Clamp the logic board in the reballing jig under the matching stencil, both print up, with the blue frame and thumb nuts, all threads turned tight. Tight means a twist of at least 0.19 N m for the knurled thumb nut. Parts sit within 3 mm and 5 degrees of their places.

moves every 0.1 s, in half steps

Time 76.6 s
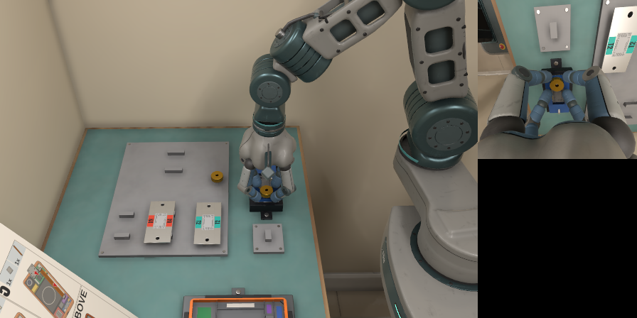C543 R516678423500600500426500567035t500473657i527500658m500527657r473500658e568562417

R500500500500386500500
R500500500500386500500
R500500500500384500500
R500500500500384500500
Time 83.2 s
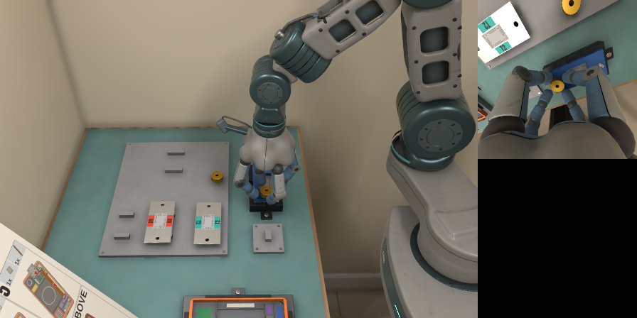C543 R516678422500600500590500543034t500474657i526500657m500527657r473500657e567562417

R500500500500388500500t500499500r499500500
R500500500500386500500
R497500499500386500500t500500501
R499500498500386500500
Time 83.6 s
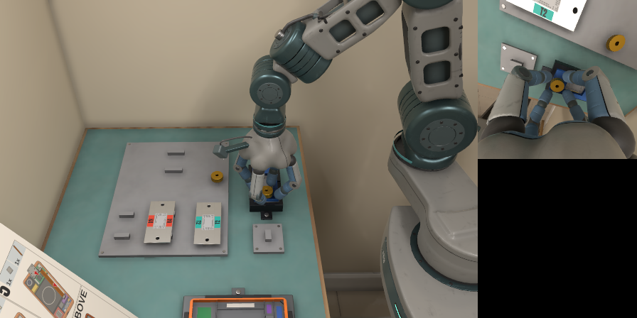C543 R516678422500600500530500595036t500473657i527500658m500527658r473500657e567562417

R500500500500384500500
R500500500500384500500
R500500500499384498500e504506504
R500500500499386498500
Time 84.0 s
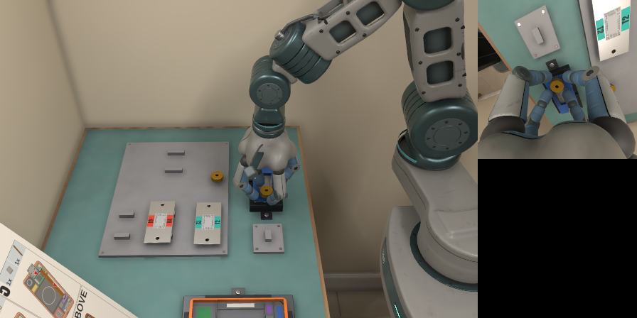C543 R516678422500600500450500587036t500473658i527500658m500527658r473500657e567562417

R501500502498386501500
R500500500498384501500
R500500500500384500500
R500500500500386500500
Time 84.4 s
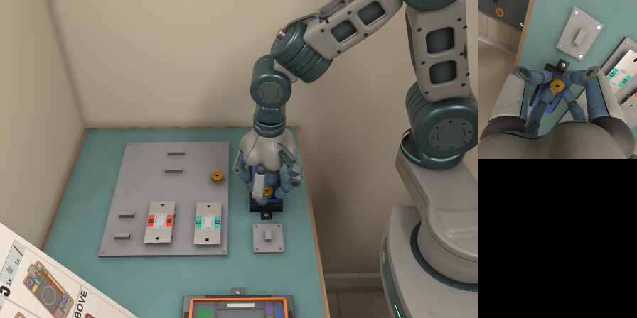C543 R516678422500600500402500522036t500473658i527500658m500527658r473500657e568563418

R499500498500386500500
R500500500500384500500
R500500500500384500500
R500500500500386500500
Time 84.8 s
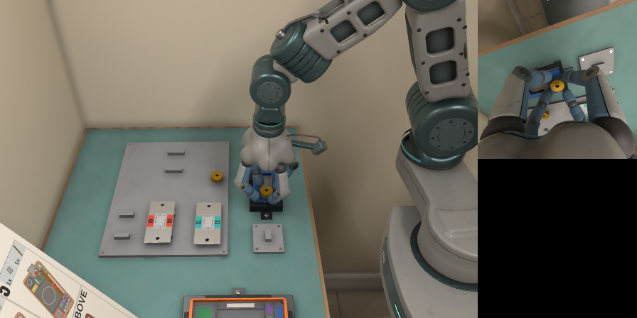C543 R516678422500600499418500443036t500473658i527500658m500527658r473500657e568563418

R500500500500386500500
R500500500500384500500
R500500500500384500500e505506502
R500500500501384502500
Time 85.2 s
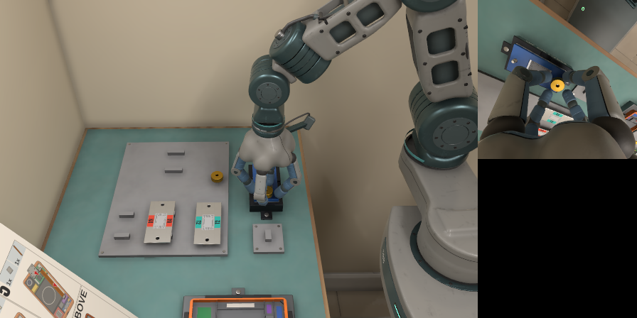C543 R516678422501600500486500401036t500473658i527500658m500527658r473500657e568563418

R502500499501386502500
R500500500500386500500
R498500501500386500500
R500500500500384500500
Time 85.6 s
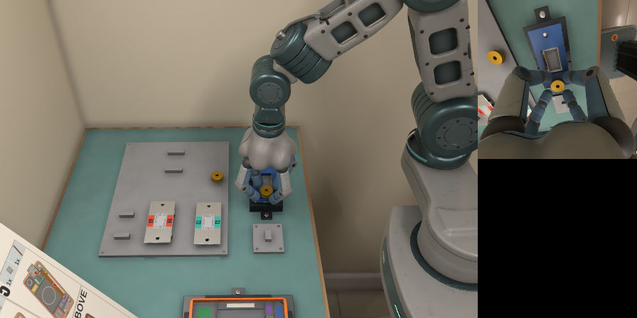C543 R516678422500600500563500422036t500473658i527500658m500527658r473500657e568563418

R500500500500384500500
R500500500500410500500
R500500500500454500500
hold
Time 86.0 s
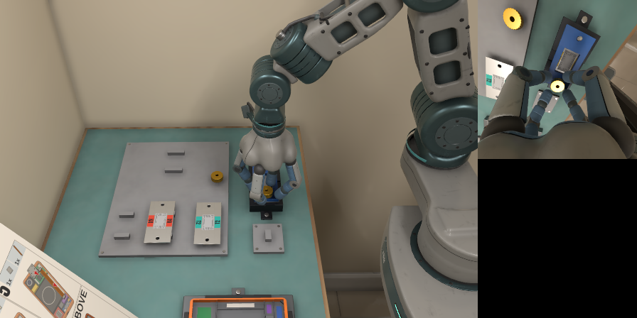C543 R516678422500600500593500464036t500473658i527500658m500527658r473500657e568563418

hold
hold
Rt500506500i494500500m500490500r510500500
R500500500500502500500
R500500500500504500500t500506500i494500500m500494500r505500500
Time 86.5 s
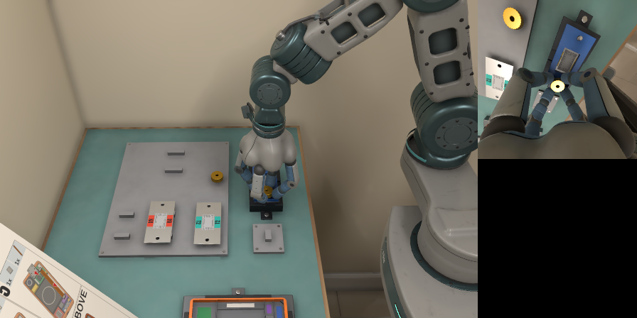C543 R516678422500600500593500463024t500478658i522500658m500521658r479500658e568563418

R500500500500510500500t500506500i494500500m500499500
R500500500500546500500t500503498i495500497m500494497r505500497
R500502500500584500500t500505496i491500495m500489494r510500495
R500502500500606500500m500488494r510500495e505504502
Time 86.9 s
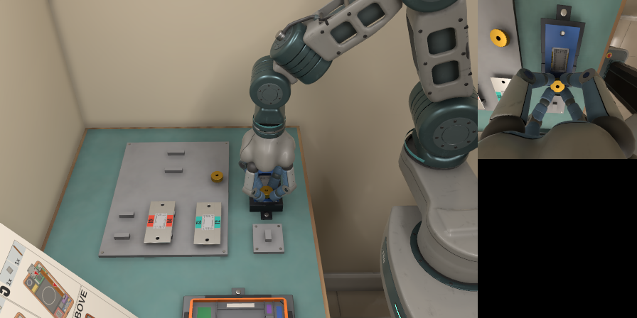C543 R516678422500600500571500429021t500480657i520500657m500520657r481500657e568563418

R500500500500612500500t500506497i491500495r510500496
R500498500500616500500i489500495m500488495r511500496
R500498500500616500500m500488494r512500495
R500498500500616500500
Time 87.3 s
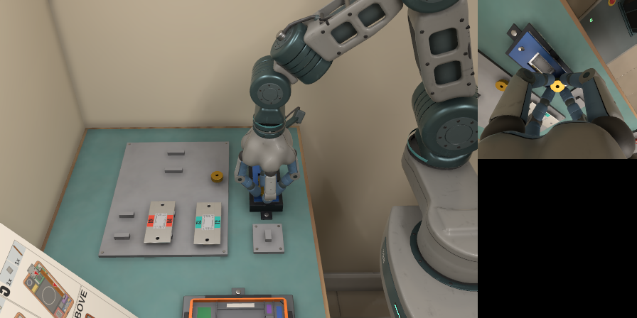C543 R516678422500600500496500400021t500480657i520500657m500520657r481500657e568564418

R500500500500616500500
R500500500500616500500
R500498500502614499500
R500498500499614498500
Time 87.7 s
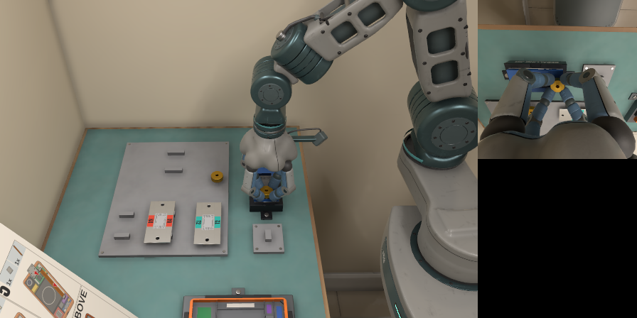C543 R516678422500600500424500435021t500480657i520500657m500519657r481500657e568563418

R499500498499616498500
R500500500500616500500e503502501
R499498498500614500500
R499498498500614500500
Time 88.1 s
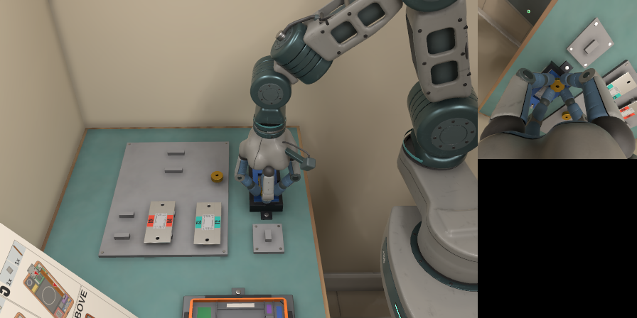C543 R516678422500600500401500512021t500480657i520500657m500519657r481500657e568563418

R499500498500616500500
R500498500500616500500
R500500500500614500500
R497500499500614500500
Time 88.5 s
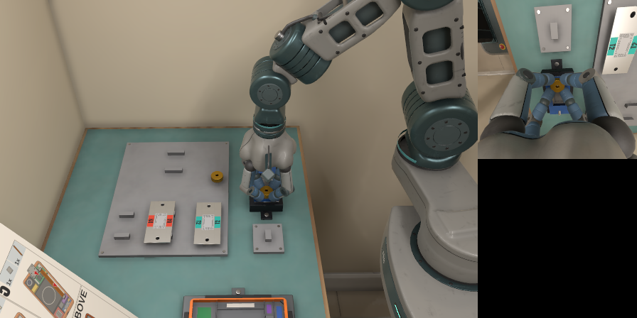C543 R516678422501600500441500581020t500480657i520500657m500519657r481500657e567562417

R497498499500616500500e501502502
R499500498500616500500
R500500500501616502500
R498500501500616500500
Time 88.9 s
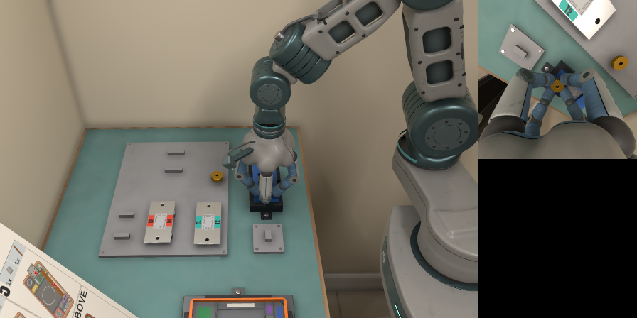C543 R516678422500600500520500598020t500480657i520500657m500520657r481500657e567562417

R498500501500614500500
R498500501500614500500m499488495
R498500501501616502500
R498500501501616502500e502500499
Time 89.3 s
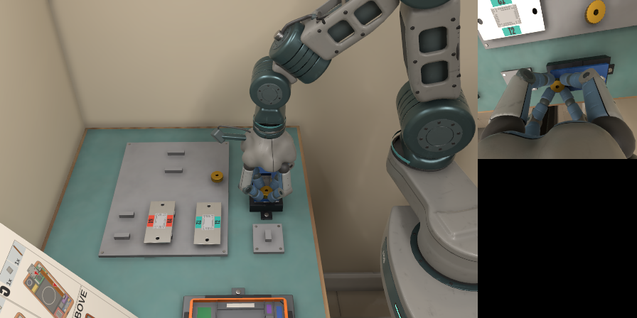C543 R516678422500600500585500552021t500480657i520500657m500520657r481500657e566562417

R500500500502608499500m499488494r512501494
R500500500500570500500i489501495m499488494r512501494
R498500501500528500500i489501495m499488495r512501494
Ri489501495m498488495
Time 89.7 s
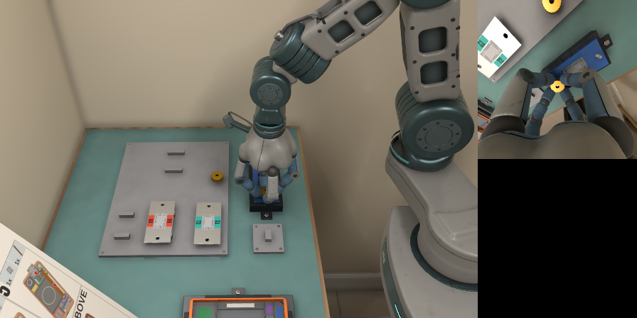C543 R516678422500600500599500513021t500480657i520500657m500520657r481500657e566562417

Rt500505498i491501496m499490495r510501495
Ri490501495m498488495r511501495
Rt500503499i495500498m499494498r506500498
R500500500500498500500t500501500i499500500m500500501r501500500
R500500500500496500500t500498500i502500500m500502500r498500500
R500500500500496500500t500496500i504500500m500504500r496500500
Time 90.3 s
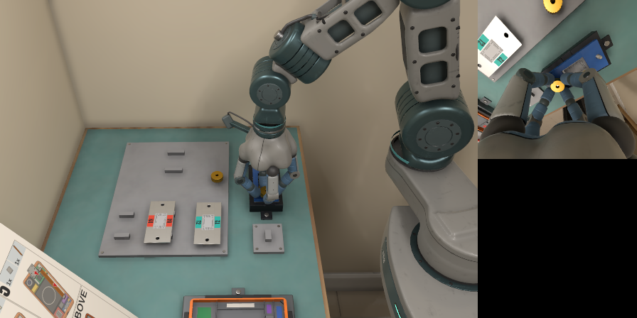C543 R516678422500600500599500515024t500479657i522500657m500522658r479500657e566562417

R500500500500474500500t500495499i504500499m500504499r496500499
R500500500500434500500t500497500
R500500500500402500500t500498500i503500500m500503499r497500500
R500500500500388500500t500498501m500502500
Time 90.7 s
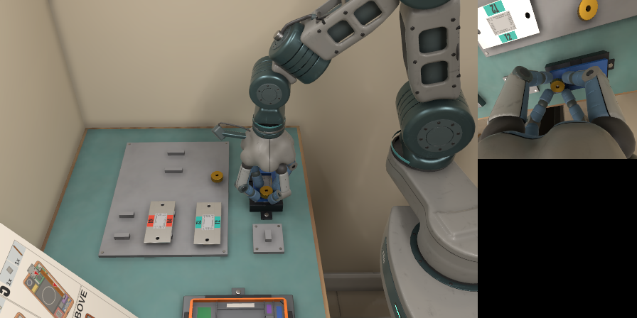C543 R516678422500600500585500552031t500475657i525500657m500525657r475500657e566562417

R500500500500386500500r498500501
R500500500500386500500
R500500500500386500500
R500500500500384500500r499500500e507506505
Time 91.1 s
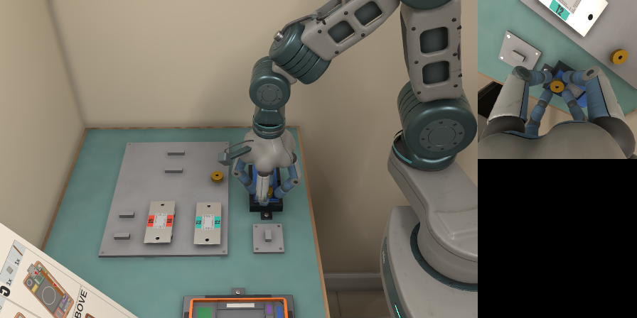C543 R516678422500600500510500600034t500473657i526500657m500526657r474500658e566562417

R500500500500384500500
R503498501498384501500
R497498499498386501500
R498500501500386500500
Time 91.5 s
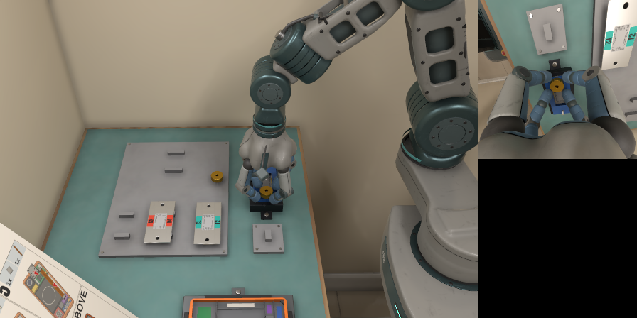C543 R516678422500600500433500575034t500473657i526500657m500526657r473500658e567563418

R500500500500386500500
R500500500500384500500
R500500500500384500500
R500500500500384500500
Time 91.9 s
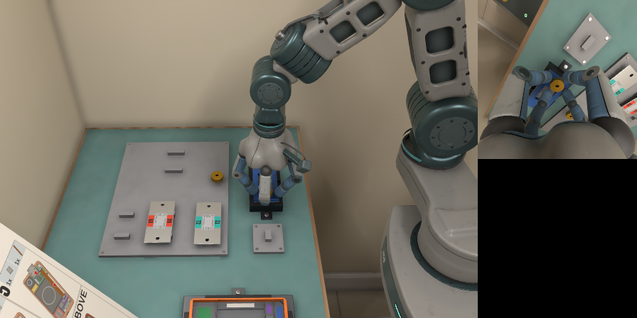C543 R516678422500600500400500501034t500473657i526500657m500526657r473500658e567563418

R500500500500386500500
R500500500500386500500e505506502
R500498500500386500500
R502498499500384500500
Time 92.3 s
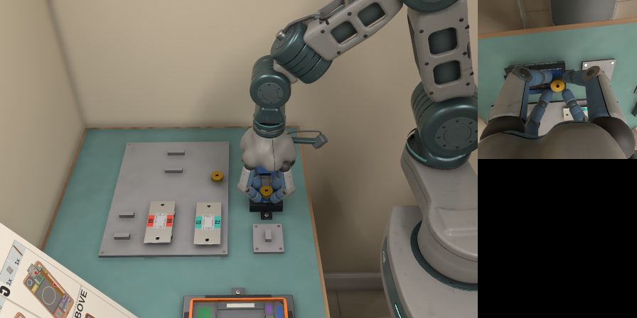C543 R516678422500600500424500435034t500473657i526500657m500526657r473500658e568563418

R499500498500384500500
R499502498500384500500
R500500500500386500500
R500498500500386500500
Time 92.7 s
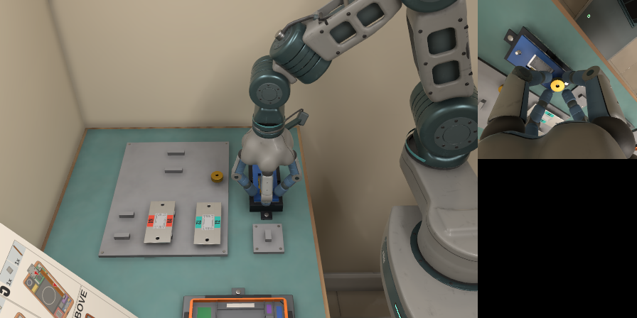C543 R516678422501600500506500400034t500473657i526500657m500526657r473500658e568563418

R500498500500386500500
R500500500501384502500
R500500500501384502500
R500500500500386500500
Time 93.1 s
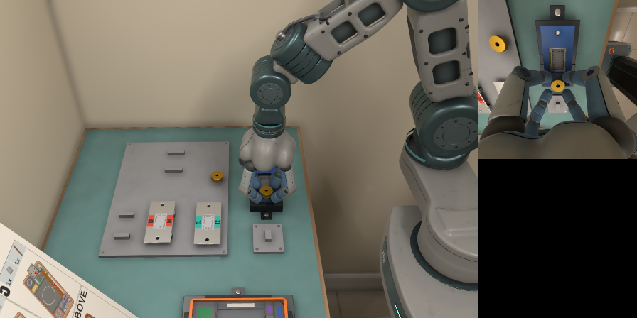C543 R516678422500600500578500437034t500473657i526500657m500526657r473500658e568563418

R500500500500410500500e505506502
R500500500500454500500
R503500501500486500500
hold
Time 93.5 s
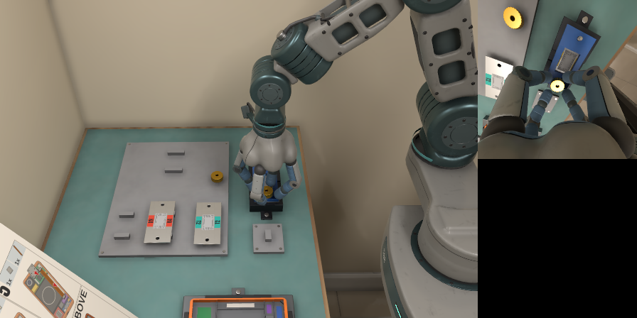C543 R516678422500600500593500464034t500473657i526500657m500526657r473500658e569564418

hold
R500498500500502500500t500505500i495500500m500495500r505500500
R500498500500504500500i491500500
Rt500505500i496500500m500495500r505500500
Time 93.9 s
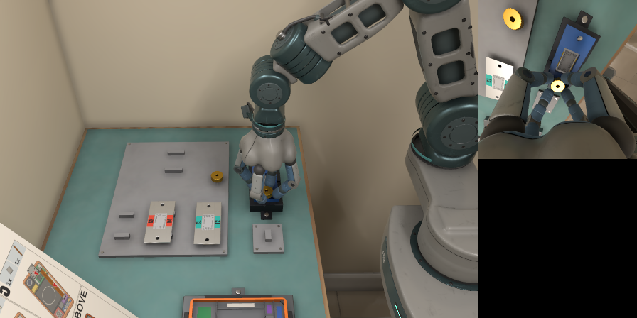C543 R516678422500600500593500463026t500478657i522500657m500523658r477500658e569564418

R500500500500510500500t500505500m500495500r505500500
R499502498500544500500t500505500i501500500m500500499r505500500
R500502500500582500500t500502499i496500498m500496498r503500498
R502500499500606500500t500504497i490500496m500491496r506500496
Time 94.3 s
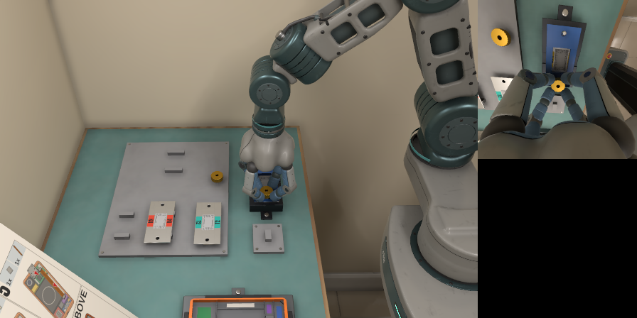C543 R516678422500600500571500430023t500480658i521500657m500522657r480500657e568564418

R502500499500612500500t500506496i485500494m500487494r510500495
R500500500500614500500i487500494r510500495
R500498500500614500500i488500495
R500498500500614500500
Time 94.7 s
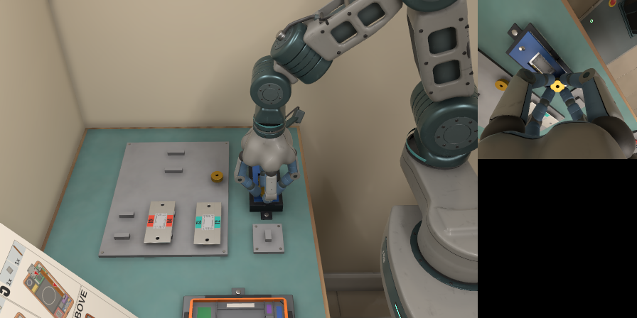C543 R516678422500600500498500400021t500481657i520500657m500520657r480500657e568563418

R499498498500612500500e502502499
R499498498500612500500
R499498498500612500500
R499500498500614500500
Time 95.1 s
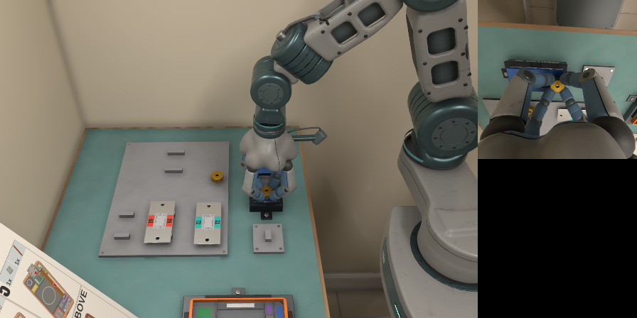C543 R516678422500600500426500432021t500480657i520500657m500520657r480500657e568563418

R499498498500614500500
R498498501500614500500
R498500501500612500500e501502502
R499500498500612500500t500507497m501490496
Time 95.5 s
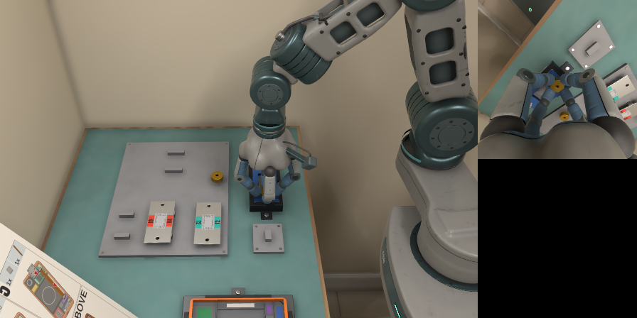C543 R516678422500600500400500497021t500480657i520500657m500520657r480500657e568563417

R499498498500614500500
R497500499500614500500
R498498501500614500500
R498498501500612500500
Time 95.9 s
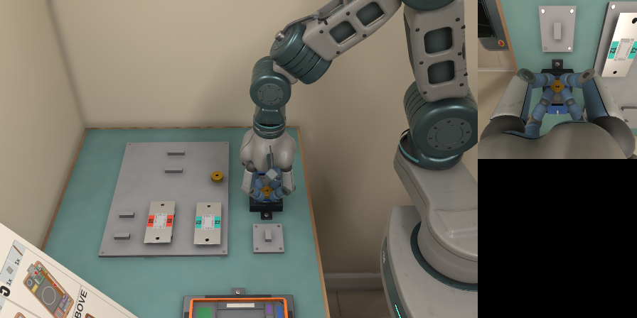C543 R516678422500600500436500577021t500481657i520500657m500520657r480500657e567563417

R498500501500612500500
R498500501500614500500e501502502
R498500501500614500500
R500500500500614500500
